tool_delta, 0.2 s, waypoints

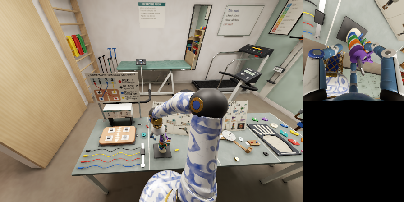R 65 657 416, 18 98 1, 98 -18 6, 63, tips 0 -39 146, 35 19 147, -34 20 147. Base. Camera 852, 0 61 79, 100 0 0

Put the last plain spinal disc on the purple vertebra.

R500500500500500500501t500499500i499502500m500500500 B500500500
